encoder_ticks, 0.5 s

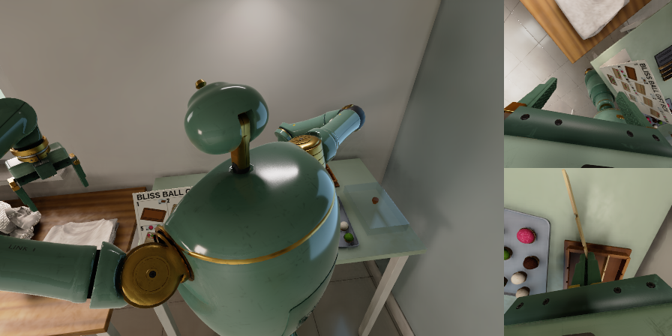R joints 76 91 -101 104 -118 73 -79, 319 -513 87, 0 1 -100, 96 -28 0, 2. L joints 137 51 -112 101 160 -121 88, 425 277 433, 0 0 -100, 0 -100 0, 110. Torso joints 415. Base. Camera -295 303 891, 56 -56 -61, -72 -69 -3
2911,3079,904,3234,711,2879,1154,2,3610,2625,774,3192,3863,674,3049,110,415,0,0,2048

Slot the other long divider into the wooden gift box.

2877,3182,887,3157,804,2806,1194,0,3610,2624,774,3192,3863,674,3049,110,415,0,0,2048
